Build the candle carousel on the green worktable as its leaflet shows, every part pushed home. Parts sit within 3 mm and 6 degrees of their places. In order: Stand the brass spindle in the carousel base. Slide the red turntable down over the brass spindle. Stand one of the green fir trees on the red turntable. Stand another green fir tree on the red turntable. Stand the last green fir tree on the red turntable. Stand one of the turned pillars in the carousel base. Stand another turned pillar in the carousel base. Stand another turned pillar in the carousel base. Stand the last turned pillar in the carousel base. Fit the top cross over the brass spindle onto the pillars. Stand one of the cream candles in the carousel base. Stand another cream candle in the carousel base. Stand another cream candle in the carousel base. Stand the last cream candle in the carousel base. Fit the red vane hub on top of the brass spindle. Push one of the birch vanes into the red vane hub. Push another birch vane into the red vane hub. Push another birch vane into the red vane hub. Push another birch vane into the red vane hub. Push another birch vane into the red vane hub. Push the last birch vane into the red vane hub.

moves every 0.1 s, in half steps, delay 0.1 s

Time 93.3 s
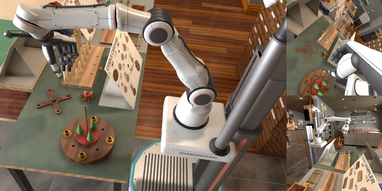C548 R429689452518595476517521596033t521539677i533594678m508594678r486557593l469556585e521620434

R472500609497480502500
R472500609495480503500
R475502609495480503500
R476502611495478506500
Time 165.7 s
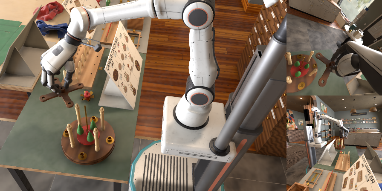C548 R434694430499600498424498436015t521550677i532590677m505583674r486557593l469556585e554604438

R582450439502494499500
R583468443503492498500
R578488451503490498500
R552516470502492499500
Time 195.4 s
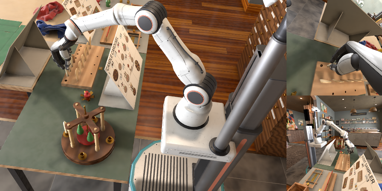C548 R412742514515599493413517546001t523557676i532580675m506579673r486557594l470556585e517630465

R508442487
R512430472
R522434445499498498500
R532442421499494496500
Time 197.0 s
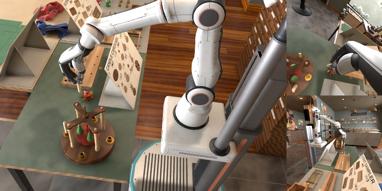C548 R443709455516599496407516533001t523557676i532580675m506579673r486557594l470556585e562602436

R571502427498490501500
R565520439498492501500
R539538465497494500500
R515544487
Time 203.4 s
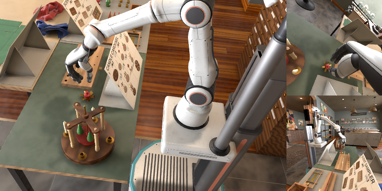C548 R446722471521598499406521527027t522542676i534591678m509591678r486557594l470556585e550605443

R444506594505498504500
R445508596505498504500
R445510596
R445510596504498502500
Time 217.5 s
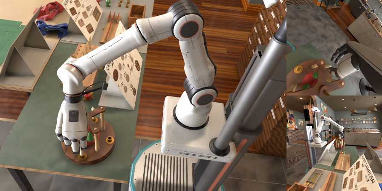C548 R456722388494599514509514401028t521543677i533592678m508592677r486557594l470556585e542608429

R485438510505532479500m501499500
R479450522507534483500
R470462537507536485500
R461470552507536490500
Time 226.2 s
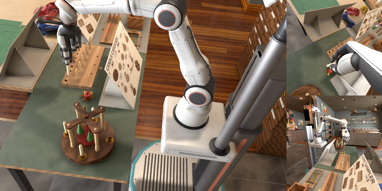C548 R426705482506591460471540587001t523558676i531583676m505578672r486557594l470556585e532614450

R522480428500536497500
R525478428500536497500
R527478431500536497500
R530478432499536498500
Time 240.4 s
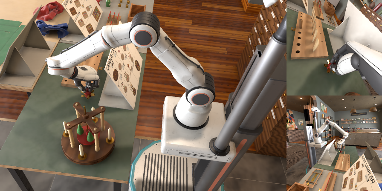C548 R444749480500600501568499573002t523557676i531580675m505582673r486557594l470556585e511629442

R494422457500484500500
R490420438499478498500
R491422425499474498500
R493424424499472498500
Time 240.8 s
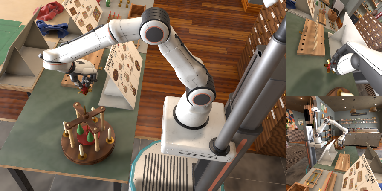C548 R443730470500600501557499582002t523557676i531580675m505582673r486557594l470556585e519622437

R497424424500474500500
R498422425498474501500
R501420426498472501500
R504422426500472503500
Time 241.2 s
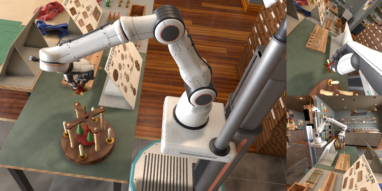C548 R442716455500600501541499591002t523557676i531580675m505582673r486557594l470556585e528615431

R511426423498472501500
R519428420498470501500
R526432420499470498500
R532436421499470498500
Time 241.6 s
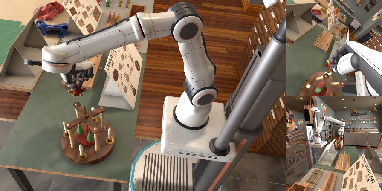C548 R444698436498600501517500599002t523557676i531580675m505582673r486557594l470556585e540609426

R535434421499468498500
R539436423499468498500
R544446427499468498500
R542460435499472498500
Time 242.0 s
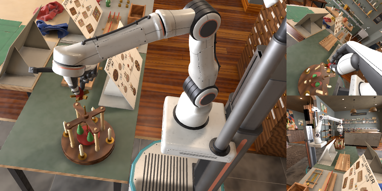C548 R451686420499600501496499600002t523557676i531580675m505582673r486557594l470556585e551605425

R530494459499482498500
R514526482497492500500
R505528497
hold
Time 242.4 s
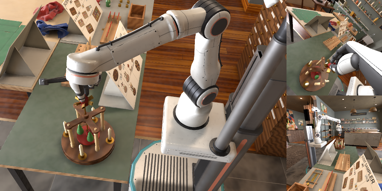C548 R457685410500600501481499598002t523557676i531580675m505582673r486557594l470556585e558604426

R501498502500500500500
hold
hold
hold
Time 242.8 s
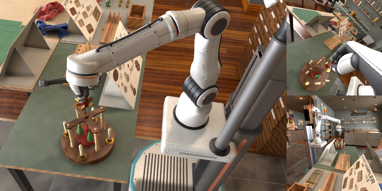C548 R457685410500600501481499598002t523557676i531580675m505582673r486557594l470556585e558604426

R502498503
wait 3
R501506504500484500500
R500516507500472500500
R503514508498480501500
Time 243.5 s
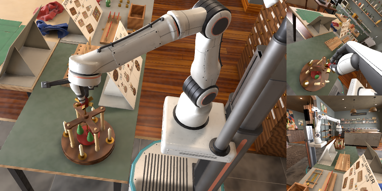C548 R457686410500600501473499596002t523557676i531580675m505582673r486557594l470556585e559603426

R502510503498492501500
R501508502
R501508502
hold
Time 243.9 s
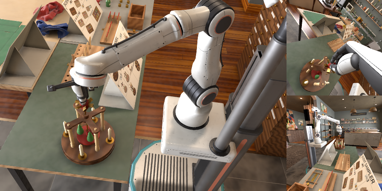C548 R457689411500600500467500595002t523557676i531580675m505582673r486557594l470556585e561603428

hold
hold
R501510502
R501522502
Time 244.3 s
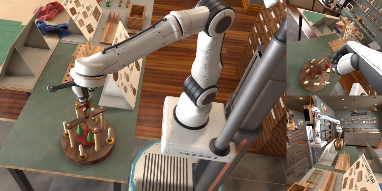C548 R457690411500600500467500595002t523557676i531580675m505582673r486557594l470556585e561603428

R501526502
R502520503
R502512503
hold
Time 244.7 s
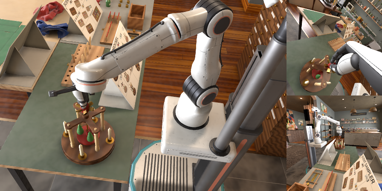C548 R457695411500600500467500595002t523557676i531580675m505582673r486557594l470556585e560603427

hold
Rt499508497i499496499m501496498
R501498502t500503499i500499499m500498499
Rt500499500i500501500m500501500
R501498502t500499500i500501500m500501500
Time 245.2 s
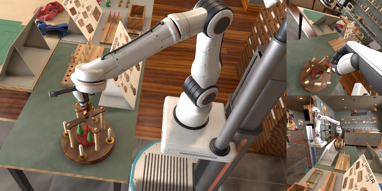C548 R457695411500600500467500595003t523557676i531580675m505583674r486557594l470556585e560603427

Rt500498500i500502500m500502500
R501494502t500498500i500503500m500502500
R503476500t500497500i500503500m500503500
R502458503t500498500
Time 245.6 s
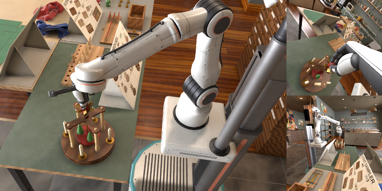C548 R457694411500600500468500595009t523554676i531583675m505585674r486557594l470556585e560603427

R496444515499494498500t499492500i501503501m501504502
R490444527497486495500t499492500i502503502m502504503
R484466546493478493500i502503502m503503503
R478494562491470494500m502500502
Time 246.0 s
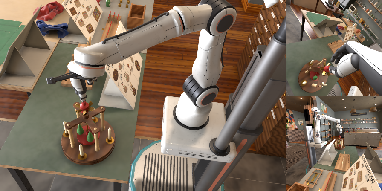C548 R455683414502600498461502592021t522546676i533587677m507590676r486557594l470556585e563602429

R475512572489466495500t499499501i501501501m501498501
R476518573490466497500i500501501
R475526579492466499500i500501500
R473530586493466500500m501500500
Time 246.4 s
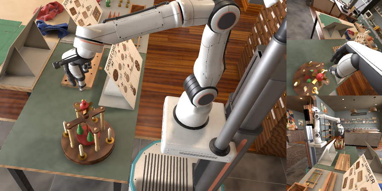C548 R450686429509599492439512578023t521544677i533589678m508589678r486557594l470556585e567602433

R472534591493468500500
R471536594496470501500
R473542596497472502500
R474544595498472504500
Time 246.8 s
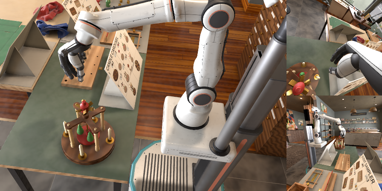C548 R444694448514598490422517560023t521544677i533589678m509589678r486557594l470556585e565602435

R475546592499472506500
R476548591499474506500
R478550590500474507500
R478552590501474509500
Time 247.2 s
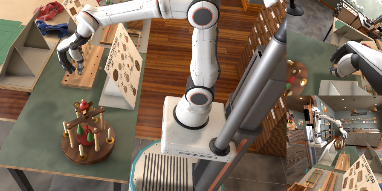C548 R438704468515598491411518542023t521544677i533589678m509589678r486557594l470556585e556604439

R481556590503474510500
R484556588504474512500
R487558585504472512500
R487560581504470512500
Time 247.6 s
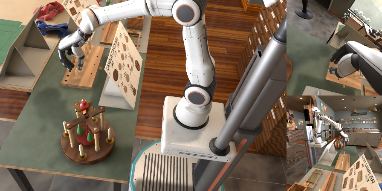C548 R433716487511599495403512522023t521544677i533589678m509589678r486557594l470556585e546607447

R487564575505472514500
R487568571506474515500
R490576551505480514500
R497584530503490510500
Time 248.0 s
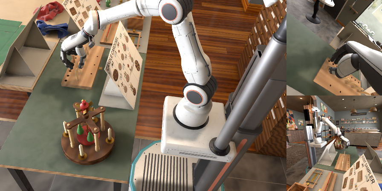C548 R429730503503600500400503500023t521544677i533589678m509589678r486557594l470556585e537614458

R501574512502496506500
R502558503
R502534499
hold
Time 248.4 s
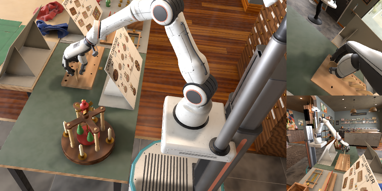C548 R429745506500600500400500497023t521544677i533589678m509589678r486557594l470556585e530619465

hold
hold
hold
R502498496
hold
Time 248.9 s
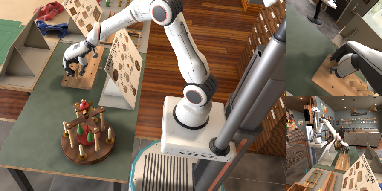C548 R429745505500600501400500497023t521544677i533589678m509589678r486557594l470556585e530620465

R502498496
hold
hold
hold
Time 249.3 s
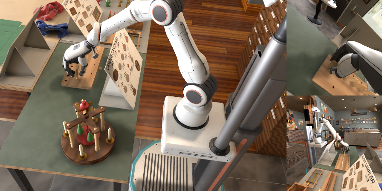C548 R429745505500600501400500497023t521544677i533589678m509589678r486557594l470556585e530620465

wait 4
Rt500504500i498497500m499497500
Rt500506500m499496500
Rt501507499m499496499
Rt501508499i499497500m499495499
Rt501508499m499495499
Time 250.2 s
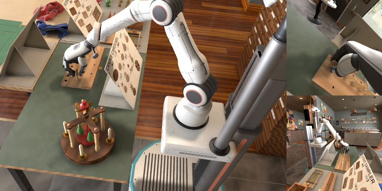C548 R429745505500600500400500497014t521550677i531586678m508585677r486557594l470556585e530620465

Rt501507499i499497500m499496499
Rt501506498i499496499m499495498
Rt501504499i499496499m499495498
Rt500504499i500496499m499495498
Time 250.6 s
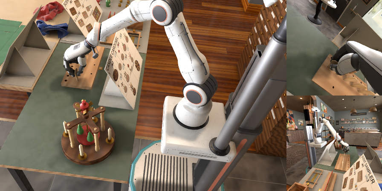C548 R429745505500600500400500497001t523559675i530583678m507579676r486557594l470556585e530620465

Rt500506499i500496499m499495498
hold
Rt499507498m500495498
Rt499505499m500497499
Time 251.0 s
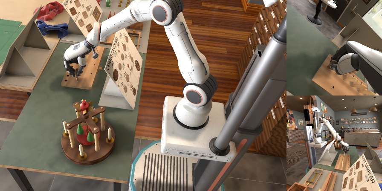C548 R429745505500600500400500497000t523559676i530581677m505576675r486557594l470556585e530620465

R500494500t500504499i500497499m500498499
R500488500
R500484500
R502482499
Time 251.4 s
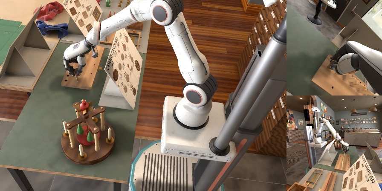C548 R428744505500600500400500497000t523558676i531581677m505577675r486557594l470556585e530620465

R502482499
R502482499
R502478499
R502476499
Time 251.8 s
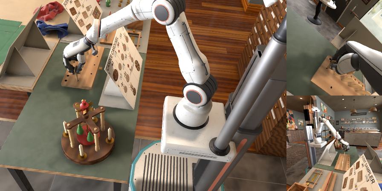C548 R428741505500600501400500497000t523558676i531581677m505576675r486557594l470556585e532618464

R503482500
hold
hold
R502500499
R502496499
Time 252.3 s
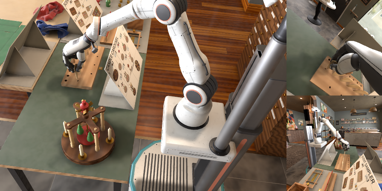C548 R428738505500600501400500497000t523558676i531581677m505576675r486557594l470556585e533617463

R502476496497502500500
R503456493493502497500
R504448485485504496500
R505454477474506491500
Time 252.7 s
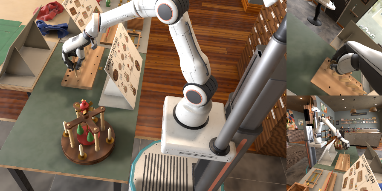C548 R428733504500600498400500498000t523558676i531581677m505576675r486557594l470556585e534616462

R509462471467508489500
R512468469466510487500
R514470465465510486500
R515470462466508483500
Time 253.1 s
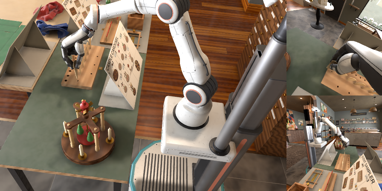C548 R430725497507597477400508503000t523558676i531581677m505576675r486557594l470556585e535616463

R515470460466508483500
R516470457466508483500
R516470454467508482500
R515470452466508480500
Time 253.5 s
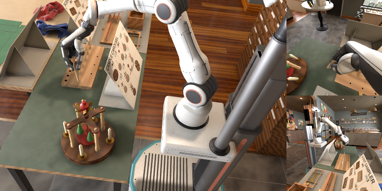C548 R434717486517585450403523507000t523558676i531581677m505576675r486557594l470556585e534617465

R514468451466508480500
R514470451466506480500
R514472451467506482500
R515474452466506480500
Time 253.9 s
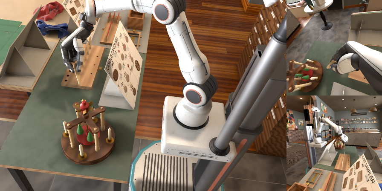C548 R437711476523570433407536506000t523558676i531581677m505576675r486557594l470556585e532619465

R517476456466506480500
R516480457466506480500
R514482458468506479500
R513486459468506479500
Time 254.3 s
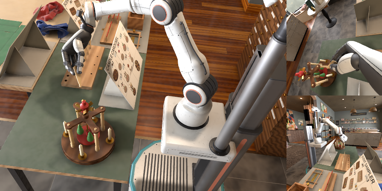C548 R441704466528548417413550500000t523558676i531581677m505576675r486557594l470556585e530620467

R514486461468504479500
R514488458468504479500
R515492452469504480500
R518496446473504483500
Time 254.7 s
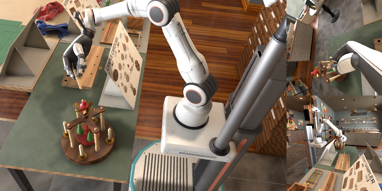C548 R443700456530523407422562490000t523558676i531581677m505576675r486557594l470556585e528623468

R518502446485502489500
R516508454494500495500
R510506473
hold
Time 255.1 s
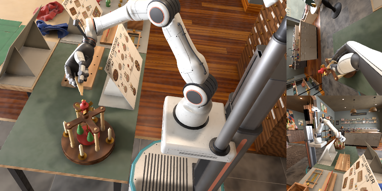C548 R447700444530507405428567483000t523558676i531581677m505576675r486557594l470556585e528622466

hold
hold
hold
R503498498
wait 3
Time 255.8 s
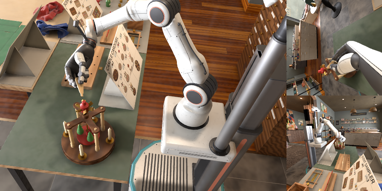C548 R447700444530508405428567483000t523558676i531581677m505576675r486557594l470556585e528621465

R512498489497502500500
R519500479496504498500
R518500480
R509502489499502498500
